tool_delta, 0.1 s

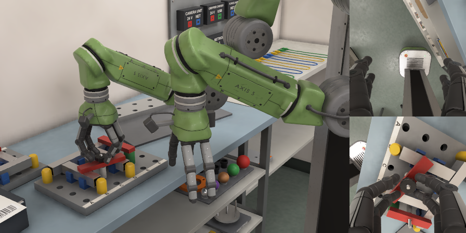R -197 517 1023, 0 100 -1, -97 0 23, 27, tips 19 -21 147, 18 21 147, -18 19 147, -18 -22 147. L 24 452 793, 0 100 0, -26 0 96, 126, tips 18 74 147, 18 -74 147, -18 -74 147, -18 74 147. Base. Camera 606, -1 38 93, 100 2 0

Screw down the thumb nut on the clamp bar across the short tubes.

R501501500500500500497t500501500i500499500m500501500r500501500 L501499501
